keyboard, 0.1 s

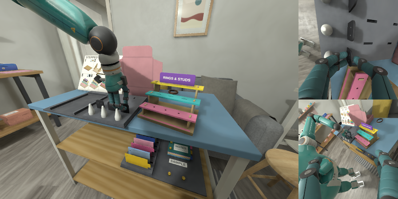R 262 -161 31, -64 55 54, 77 43 46, 126, tips 0 -75 146, 12 74 147, -12 74 147. L -110 189 377, 7 97 25, 29 -26 92, 13, tips 0 20 146, 12 -10 146, -12 -10 146. Base. Head 46 23. Camera 251, 0 40 92, 100 0 0

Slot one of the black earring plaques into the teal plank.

L> x4 thumb 0 -4 0 index 0 4 -3 middle 0 5 -3
